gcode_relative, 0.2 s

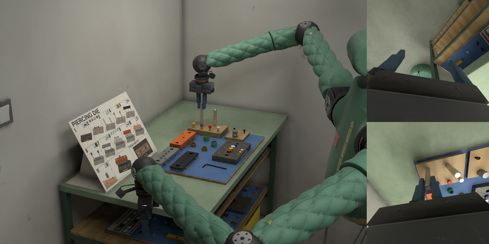R 604 -760 131, 0 0 -100, -91 42 0, 15. L 814 91 -3, 0 0 -100, 0 -100 0, 110. Base. Camera 682 1643 960, 0 -94 -35, -100 0 0

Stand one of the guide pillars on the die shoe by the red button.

T1 G91 G1 X-5.3 Y19.7 Z25.4 A0.0 B0.0 C0.0 S0.2
